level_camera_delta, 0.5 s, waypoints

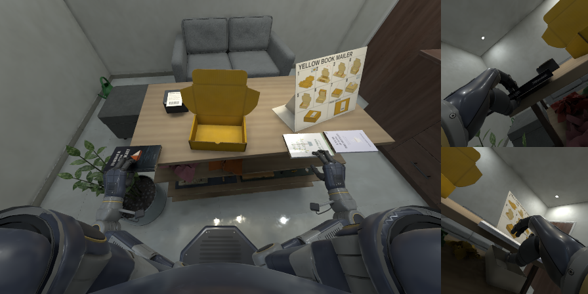R 401 542 316, -3 50 86, -1 -86 50, 48, tips 15 16 125, 24 78 125, 7 78 125, -10 41 66, -22 39 59. L -360 536 287, -3 49 87, 1 87 -49, 14, tips 16 -36 122, 22 -65 125, 5 -66 124, -10 -42 56, -22 -42 51. Base. Head 0 54. Camera 553, 0 81 58, 100 0 0

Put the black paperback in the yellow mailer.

R500500500500500500499t500500500i500500500r500500500l500500500 L500482502499500500486t503473488i498517494m500518492r500500500l500500500 B500500500
